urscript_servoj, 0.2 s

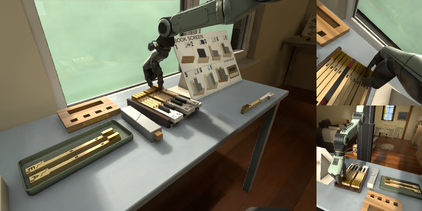R joints 11 34 43 -1 -53 3, 721 -106 65, -22 6 -97, 95 -23 -22, 22, tips 19 27 149, 21 81 150, 8 54 75, -13 45 71. Torso joints 793. Base. Camera 284 521 373, 49 -73 -47, -84 -55 -3
servoj([0.1913, 0.5882, 0.7519, -0.0173, -0.9192, 0.0562])
rq_move(206)
set_thumb([0.019, 0.027, 0.149])
set_index([0.021, 0.081, 0.150])
set_middle([0.008, 0.054, 0.075])
set_ring([-0.013, 0.045, 0.071])
set_torso([0.793])
set_base([0.000, 0.000, 0.0000])

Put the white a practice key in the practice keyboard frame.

servoj([0.1911, 0.5999, 0.7083, -0.0182, -0.8866, 0.0574])
rq_move(240)
set_thumb([0.020, 0.046, 0.145])
set_index([0.024, 0.058, 0.143])
set_base([0.000, 0.000, -0.0001])
